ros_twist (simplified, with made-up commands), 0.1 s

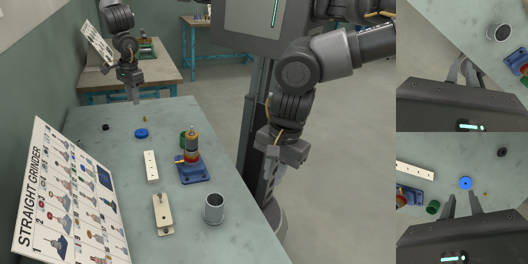R 423 -298 181, 0 0 -100, 0 -100 0, 31. L 423 298 181, 0 0 -100, -1 -100 0, 17. Base. Camera 879 464 607, -61 -56 -55, -69 73 2

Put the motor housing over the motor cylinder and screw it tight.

right_twist: {linear: {x: 0.000, y: 0.000, z: 0.000}, angular: {x: 0.00, y: 0.00, z: 0.00}}
right_gripper: {position: 0.031}
left_twist: {linear: {x: 0.072, y: -0.092, z: -0.057}, angular: {x: 0.00, y: 0.02, z: 0.44}}
left_gripper: {position: 0.057}
cmd_vel: {linear: {x: 0.000, y: 0.000}, angular: {z: 0.00}}
